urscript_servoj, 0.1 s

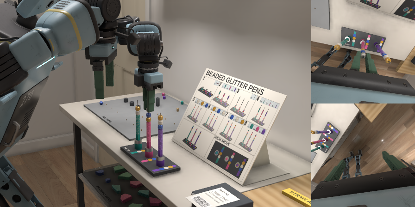R joints 143 57 -85 110 -67 109 -122, 424 -288 1134, 0 0 -100, 0 -100 0, 110. L joints 127 12 -93 87 100 -89 110, 501 3 991, 0 0 -100, 58 -82 0, 16. Torso joints 406. Base. Camera 688 -1443 1454, -11 95 -30, 99 11 0
servoj([2.4879, 0.9995, -1.4916, 1.9246, -1.1656, 1.9016, -2.1379]) # right
rq_move(0) # right
servoj([2.2203, 0.2105, -1.6303, 1.5180, 1.7491, -1.5565, 1.9153]) # left
rq_move(219) # left
set_torso([0.406])
set_base([0.000, 0.000, 0.0000])

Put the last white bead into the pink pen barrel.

servoj([2.2140, 0.2109, -1.6334, 1.5214, 1.7422, -1.5511, 1.9178]) # left
rq_move(226) # left
